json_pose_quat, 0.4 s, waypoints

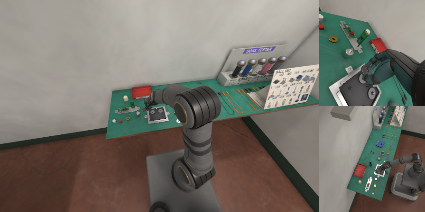R 482 133 870, -3 0 -100, 95 32 -3, 26, tips 13 16 104, 21 56 105, 6 54 105. Base. Camera 15 145 1461, 62 -12 -78, -18 -98 0
{"arm": {"position": [0.482, 0.133, 0.870], "rotation": [0.014, -0.582, -0.813, 0.008], "gripper": 0.026, "thumb": [0.013, 0.016, 0.104], "index": [0.021, 0.056, 0.105], "middle": [0.006, 0.054, 0.105]}, "base": [0.000, 0.000, 0.000]}

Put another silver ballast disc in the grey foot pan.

{"arm": {"position": [0.496, 0.107, 0.868], "rotation": [0.015, -0.615, -0.789, 0.010], "gripper": 0.012, "thumb": [0.013, 0.022, 0.103], "index": [0.020, 0.052, 0.104], "middle": [0.005, 0.051, 0.103]}}
